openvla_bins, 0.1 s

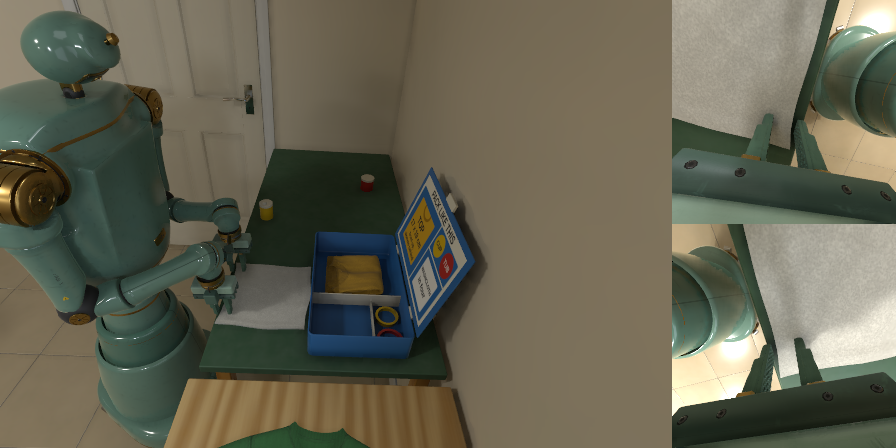R -325 245 1021, 2 77 63, 100 0 -3, 27. L -320 141 1160, 3 84 54, -100 1 3, 28. Base. Camera 1597, 5 -80 -59

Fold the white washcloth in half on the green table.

128 128 128 128 128 128 63 128 128 128 128 128 128 58 128 128 128
